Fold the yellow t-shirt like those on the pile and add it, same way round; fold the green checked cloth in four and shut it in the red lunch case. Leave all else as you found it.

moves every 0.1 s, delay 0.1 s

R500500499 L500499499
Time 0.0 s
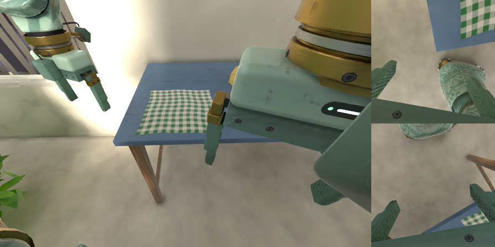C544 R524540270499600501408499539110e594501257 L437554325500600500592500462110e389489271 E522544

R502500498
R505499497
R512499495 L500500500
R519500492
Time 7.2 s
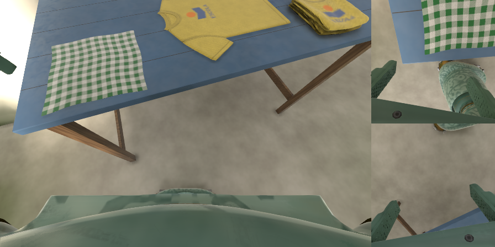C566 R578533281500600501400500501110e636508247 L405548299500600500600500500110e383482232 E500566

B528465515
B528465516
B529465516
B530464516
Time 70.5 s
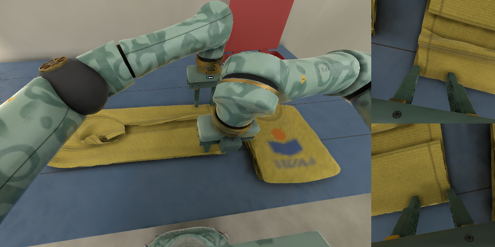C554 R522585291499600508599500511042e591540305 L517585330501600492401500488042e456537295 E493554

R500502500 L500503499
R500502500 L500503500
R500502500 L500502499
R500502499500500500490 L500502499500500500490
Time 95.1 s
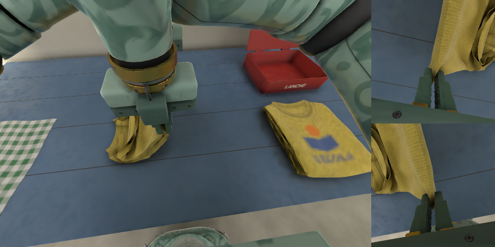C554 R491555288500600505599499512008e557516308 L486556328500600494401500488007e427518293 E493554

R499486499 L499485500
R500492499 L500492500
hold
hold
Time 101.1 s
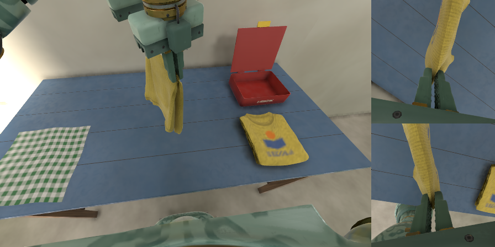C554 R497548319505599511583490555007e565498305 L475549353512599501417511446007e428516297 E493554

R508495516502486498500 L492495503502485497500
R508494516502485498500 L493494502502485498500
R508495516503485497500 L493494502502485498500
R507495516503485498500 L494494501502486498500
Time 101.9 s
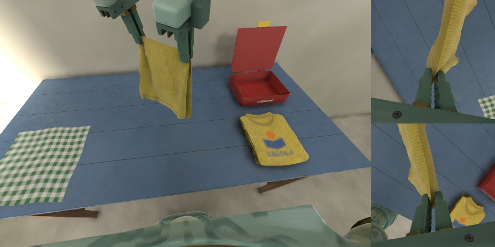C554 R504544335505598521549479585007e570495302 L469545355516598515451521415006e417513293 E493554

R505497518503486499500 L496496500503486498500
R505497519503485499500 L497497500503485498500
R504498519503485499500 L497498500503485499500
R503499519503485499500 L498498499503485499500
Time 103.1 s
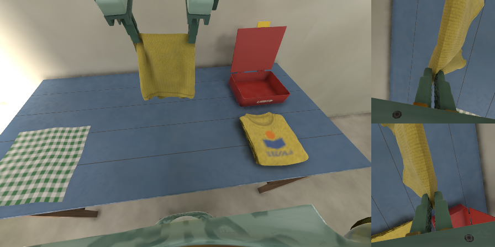C554 R507543358491594533492467594007e574500305 L467544355503594534508534406006e412506288 E493554

L501499499
hold
R500499499
hold
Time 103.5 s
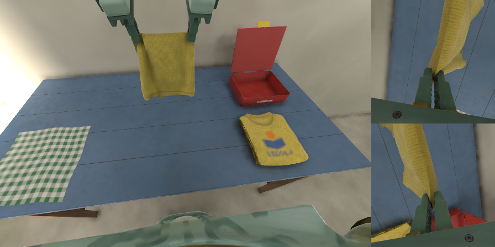C554 R507543360490594533489466593007e574500305 L467544355502594535510534407006e413505288 E493554

hold
R500499499500499500500
R500499499
hold
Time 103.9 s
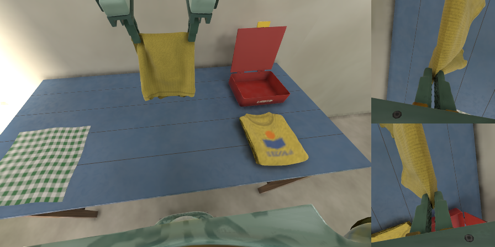C554 R507543360489594533489466593007e574500305 L467544355502594535510534407006e413505288 E493554

hold
hold
hold
B500499500
B499495500
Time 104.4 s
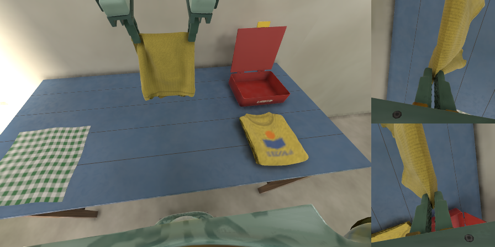C554 R507543360489594533489466593007e575500305 L467544355502594535510534407006e413505288 E493554

B498489500
B497482500
B495474500
B494467500
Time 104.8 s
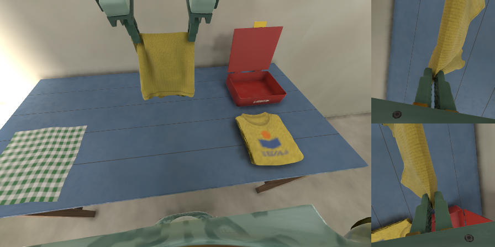C554 R507543360490594533489466593007e575500305 L467544355503594534510534407006e413505288 E493554

L501499499501499500500 B493461501
B492456501
L501499499500500500500 B491452501
B490448501
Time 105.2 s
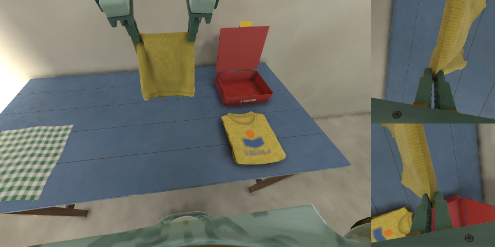C554 R507543360490594533489466593007e575500305 L467544355502594535511535407006e413505288 E493554

L501499499 B490444501
B490442501
B490441501
B489442501
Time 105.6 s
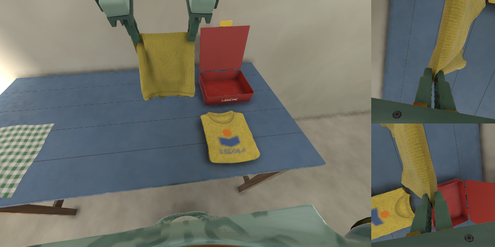C554 R507543360489594533489466593007e571500305 L467544355502594535511534407006e410505288 E493554

B489443501
B490445501
B491448500
B491451500
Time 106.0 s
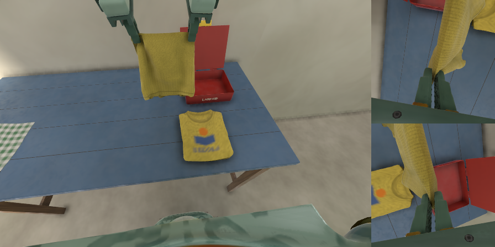C554 R507543360489594533489466593007e574500305 L467544355502594535511534407006e413505288 E493554

B492455501
B493461501
B494468500
B495474500
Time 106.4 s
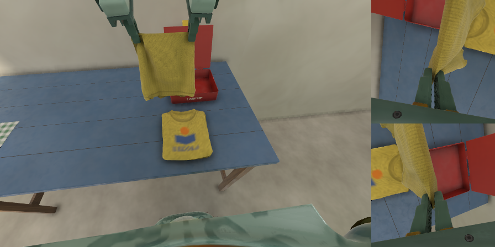C554 R507543360489594533489466593007e572500305 L467544355502594535511535407006e411505288 E493554

B497481501
B498488500
hold
hold
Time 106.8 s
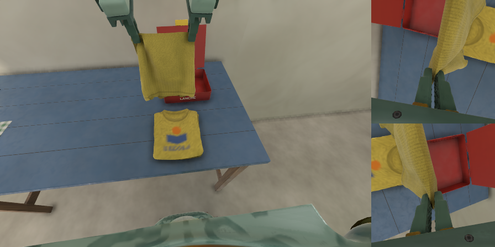C554 R507543360489594533489466593007e574500305 L467544355502594535511534407006e412505288 E493554

hold
hold
hold
hold
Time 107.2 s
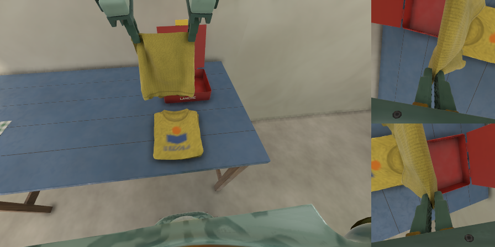C554 R507543360489594533489466593007e574500305 L467544355502594535511534407006e413505288 E493554

hold
hold
hold
hold
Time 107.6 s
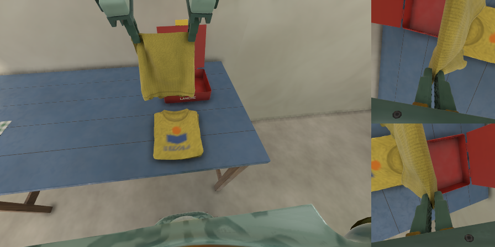C554 R507543360489594533489466593007e574500305 L467544355502594535511534407006e413505288 E493554

hold
hold
hold
hold
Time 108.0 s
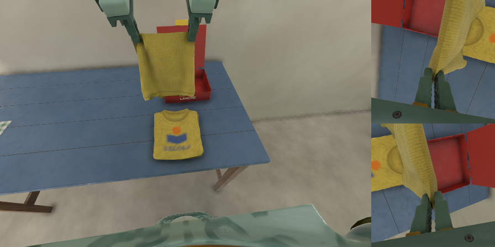C554 R507543360489594533489466593007e574500305 L467544355502594535511534407006e413505288 E493554

hold
hold
hold
hold
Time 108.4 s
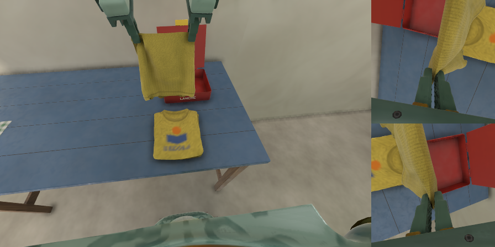C554 R507543360489594533489466593007e574500305 L467544355502594535511534407006e413505288 E493554

hold
R501503503 L501503503
R502507507 L503507507
R504512510 L504512510
R505516511 L505515512
R505518510500501500500 L505518511
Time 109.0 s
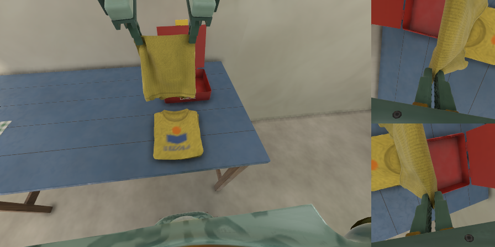C554 R508547363489594533489466593007e575503307 L468548358502594535511534407006e415508291 E493554

R505519509501501500500 L505519509
R504519506 L504519506
R503518503 L503519503
R503518498 L503518498
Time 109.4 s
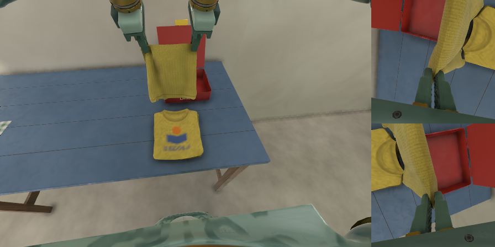C554 R510556366490594533490466593007e576508308 L470556362502594535511534407006e417513293 E493554

R503517493 L502517493
R503516487 L502515487
R502515482 L502515482
R502515479 L501516479
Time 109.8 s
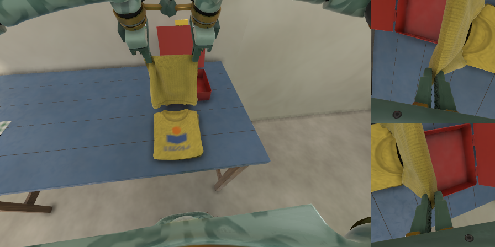C554 R511562364490594534490465593007e578510309 L471563360502594535511535407006e415516293 E493554

R502515478 L501516479
R502515480 L501516480
R502515482 L502515482
R502516482 L502515482
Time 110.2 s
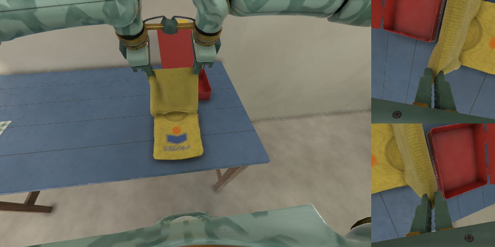C554 R511569356490594534490465593007e583512308 L472570351502594535511535407006e410517292 E493554

R502516482 L502515482
R503515483 L502516482
R502515482 L502516483
R502516482 L502516483
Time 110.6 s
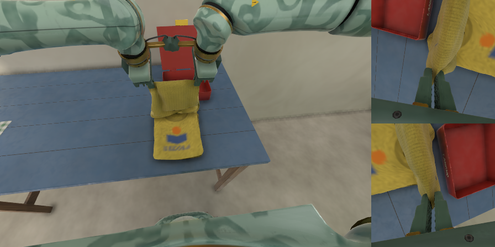C554 R512577348490594534489465593007e587515308 L473578343502594535511535407006e407520291 E493554

R502515482 L502515483
R503515482 L502515482
R502515482 L502515482
R502516482 L501516482
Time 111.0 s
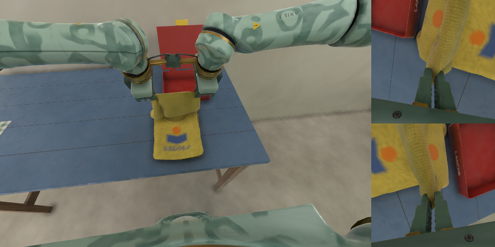C554 R513583341490594534489465593007e588517308 L473583337502594535511535407006e406522290 E493554

R502515483 L501516482
R502515483 L502515482
R502515482 L502515483
R503516482501501500500 L502516483
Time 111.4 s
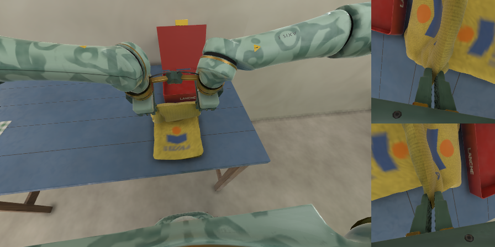C554 R514590333490594533489465593007e589521309 L474591329502594535511535407006e404525290 E493554

R503516483 L502516482501500500500
R502515483501500500500 L502515482
R502515482 L502515482
R502515482 L502515483
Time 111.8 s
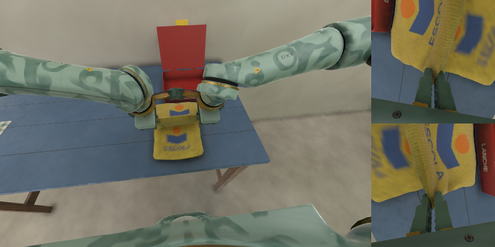C554 R515597326490593535490464593007e589525309 L475598321502593536510536407006e405528291 E493554

R502515482 L502515482501500500500
R502514482501500500500 L502515482
R502514481 L501515482
R502514481501500500500 L502514481501500500500
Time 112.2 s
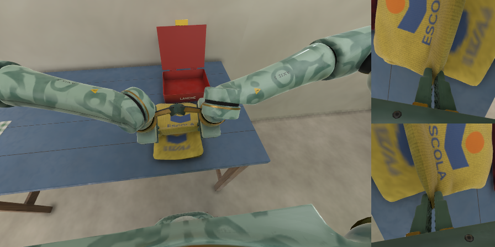C554 R515604318490593536490463592007e588528310 L476605314502593537510537408006e406532292 E493554

R502513481 L502513481
R502512481502499500500 L502512481502500501500
R503512481 L502512481
R503511482502500500500 L502512482501500500500
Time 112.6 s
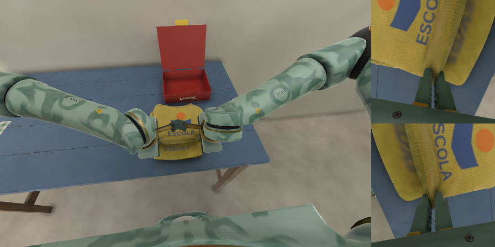C554 R516610310489592538490461592007e585532312 L477610306502592539510539408006e408536293 E493554

R502510483 L502510484501500500500
R501508487501500500500 L501507487501500500500
R501506490 L501506490
L500504493500500500500
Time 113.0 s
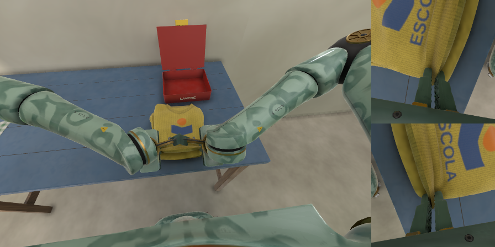C554 R517614304489591540490459591008e582535313 L477614300502591541510541409007e411539294 E493554

R501501497
L500501498
hold
hold
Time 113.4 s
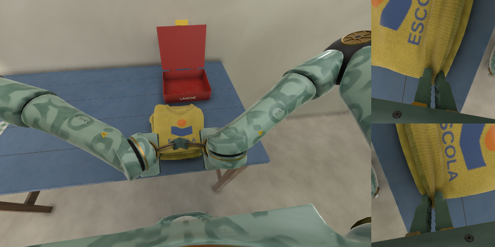C554 R517614304489591540490459591008e581535313 L477614299502591542510542410007e411539294 E493554

R500499497 L499500497
R500498496499500499500 L498498496
R499497495 L498497495498500501500
R499496496500500499512 L498497495498500501513
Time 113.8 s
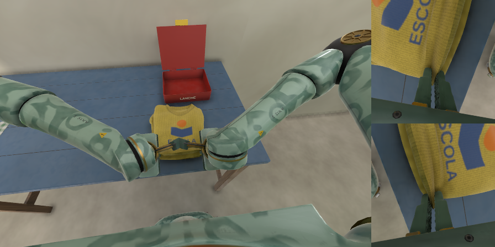C554 R517613302490591540490459591007e581535313 L477613298501591541510541409007e411538294 E493554

R499497497 L499498497499500500500
hold
hold
R500500500500500500514 L500499500500500500513
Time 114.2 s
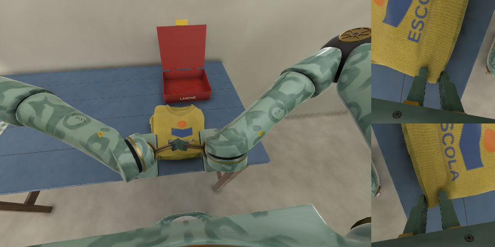C554 R516612302490591540490459591019e579534313 L477613297502591540510540409020e411538294 E493554

hold
R500499500
hold
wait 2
R500493498499500500503 L501493497499500500503
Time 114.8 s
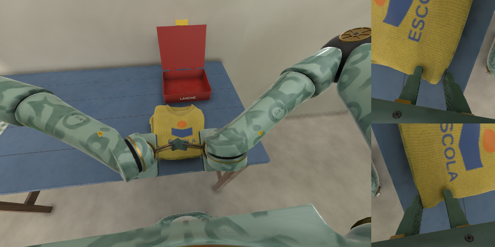C554 R516612302490591540490459591033e579534313 L476613298502591540510540409033e410538294 E493554

R500485496497500500500 L501485495498500500500
R500478494496500500500 L501478494497500500500
R501474494496500499500 L500475494496500500500
R504474496495500499500 L498474496495499500500
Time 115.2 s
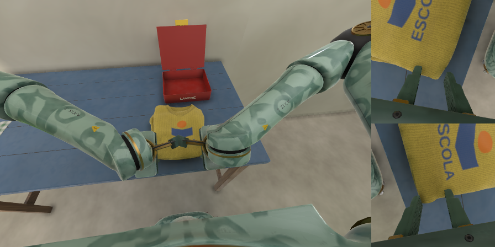C554 R516605300490593536490463592036e582529312 L477606296502593537510537408036e410530294 E493554

R508476500494500498503 L495475499493499501504
R513477504493500498500 L490476502493500501500
R518478507493500497500 L485477504493500501500
R522480511493500497500 L479479506493500501500
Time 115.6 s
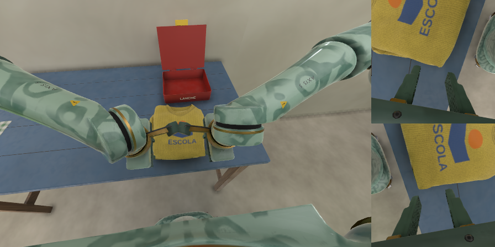C554 R520595301492596527489472595039e592522308 L474596296501596529510529405040e403521289 E493554

R527482515493500497504 L475481509493500501504
R532485520493501498500 L469484512493499501500
R535487524494501498500 L465486515493499501500
R536491525494500497500 L464490516493500501500
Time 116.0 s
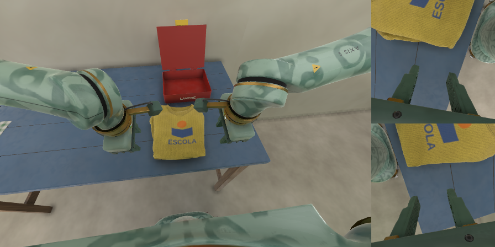C554 R533588308495598518489482598043e608520298 L462588300500598518511518402044e390519279 E493554

R535494525495500497503 L466493517494500501500
R530496521496501498500 L471496515496499501500
R523498516497501498500 L478498511497499501503
R513499509 L488499506
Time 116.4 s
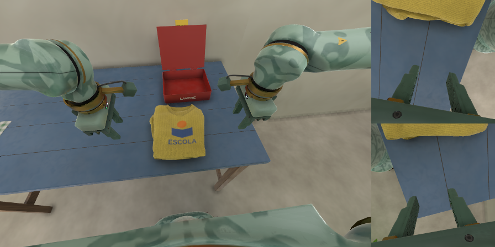C554 R545585317498599511489489599046e616520291 L450586306499599511511511401044e384520273 E493554

R504500503
R500500500500500500500
hold
hold
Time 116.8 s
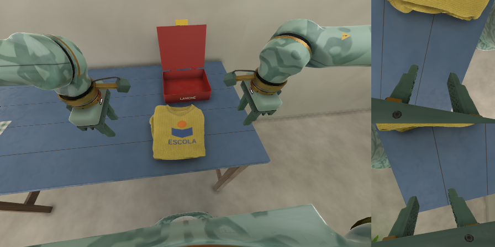C554 R549585319499600509489491599046e617520290 L447585308499600510511510401047e383521272 E493554

hold
hold
B500503500
B500508500
B500513500
